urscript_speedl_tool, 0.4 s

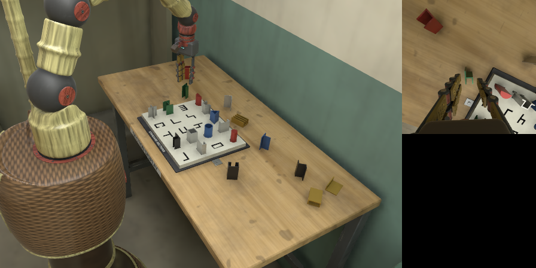R -31 778 1409, 0 100 0, 84 0 -54, 38. Base. Camera 876, 3 61 79, 100 -4 0

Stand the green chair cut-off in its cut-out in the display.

speedl(in_tool([-0.001, 0.001, 0.081, 0.01, 0.02, -0.02]), a=5)
rq_move(240)
set_base([0.000, 0.000, 0.000])
